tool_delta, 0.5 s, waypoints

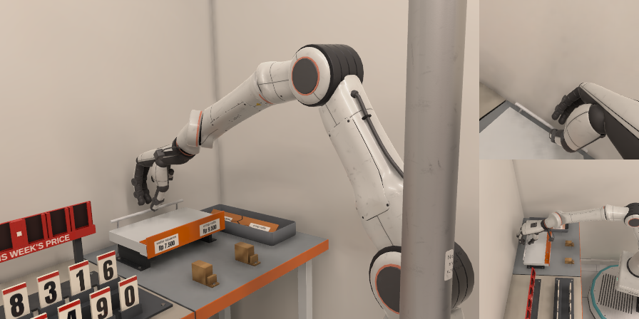R -260 348 1229, -22 96 18, -71 -28 64, 20, tips 21 46 177, 33 87 178, 9 88 178, -14 57 94, -30 55 84. Camera 474, -1 19 98, 100 4 0

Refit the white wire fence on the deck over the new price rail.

R499501521500499501499t500500500i500499500m500499500r499500500l500500500
